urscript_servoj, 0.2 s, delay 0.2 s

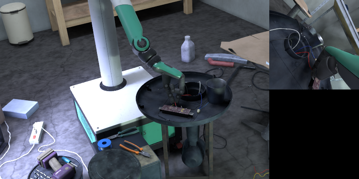R joints -6 -3 44 103 -16 -152, 457 91 484, 37 -19 -91, 60 80 8, 0, tips 21 51 154, 25 68 155, 9 54 88. Camera 1606 -486 1303, -81 29 -51, 39 91 -11
servoj([-0.0961, -0.0507, 0.7756, 1.7919, -0.2794, -2.6483])
rq_move(255)
set_thumb([0.021, 0.051, 0.154])
set_index([0.025, 0.068, 0.155])
set_middle([0.009, 0.054, 0.088])

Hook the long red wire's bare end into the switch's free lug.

servoj([-0.0961, -0.0607, 0.7995, 1.7446, -0.2765, -2.5990])
set_thumb([0.022, 0.056, 0.152])
set_index([0.025, 0.062, 0.153])
set_middle([0.009, 0.054, 0.086])
